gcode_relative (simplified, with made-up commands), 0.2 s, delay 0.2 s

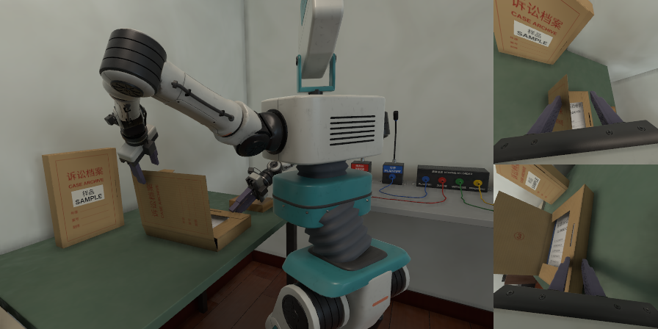R 397 113 43, -8 83 -56, 33 -51 -80, 29. L 410 422 247, 67 -25 -70, 42 -65 63, 72. Base. Camera -534 579 407, 86 -49 -17, -50 -87 -3

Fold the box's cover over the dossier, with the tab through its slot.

T1 G91 G1 X0.0 Y0.0 Z0.0 A0.0 B0.0 C0.0 S28.2
T2 G91 G1 X25.4 Y-31.4 Z-10.2 A-0.8 B1.6 C-1.3 S71.9
